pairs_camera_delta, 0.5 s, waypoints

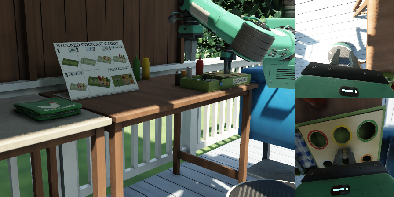R 485 -163 2017, -4 97 24, 72 -14 68, 19. L 163 -159 1275, 1 98 21, -41 -19 89, 30. Base. Camera 1142, 0 -98 -21

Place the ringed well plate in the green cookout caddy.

R: position x=-2 y=+13 z=+2 rotation rx=-0.6 ry=+0.4 rz=-2.1 grip=-8 | L: position x=+0 y=+0 z=+0 | base forward=+0 left=+0 turn_left=+0.0
